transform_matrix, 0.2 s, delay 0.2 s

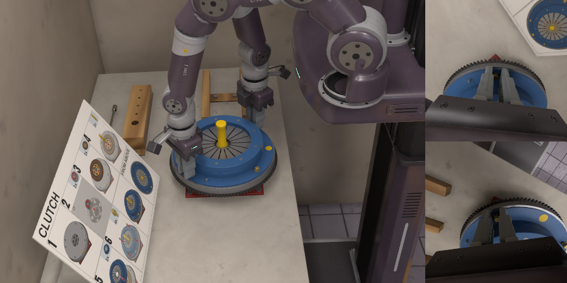R 240 -72 88, 0 0 -100, -58 81 0, 16. L 419 105 88, 1 0 -100, 58 -81 1, 16. Base. Camera 298 1097 1023, 4 -76 -65, -100 0 -6
right matrix: -0.813 -0.582 -0.004 0.240 -0.582 0.814 -0.001 -0.072 0.004 0.002 -1.000 0.088; gripper: 0.016
left matrix: 0.812 0.584 0.005 0.419 0.584 -0.812 -0.003 0.105 0.002 0.006 -1.000 0.088; gripper: 0.016
base: 0.000 0.000 0.000

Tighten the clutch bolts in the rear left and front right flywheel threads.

right matrix: -0.276 -0.961 -0.006 0.244 -0.961 0.276 -0.003 -0.076 0.005 0.005 -1.000 0.088
left matrix: 0.272 0.962 0.006 0.414 0.962 -0.272 -0.002 0.108 0.000 0.006 -1.000 0.089
